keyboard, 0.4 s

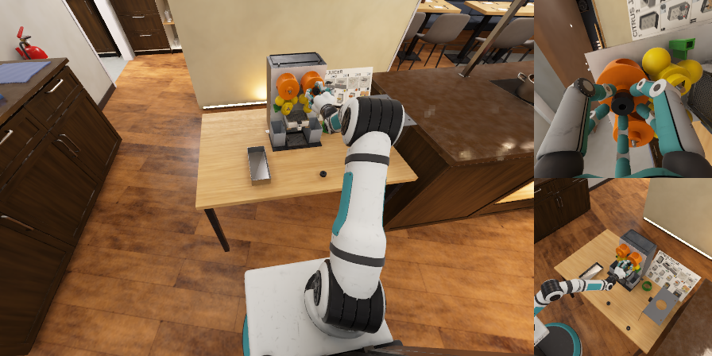R 236 496 919, -16 0 99, -90 41 -14, 44, tips 0 -30 146, 29 -9 146, 18 24 147, -17 24 147, -29 -10 146. Base. Head -9 52. Camera 823, 0 78 62, 100 0 0

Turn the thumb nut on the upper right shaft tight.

> i7 l44
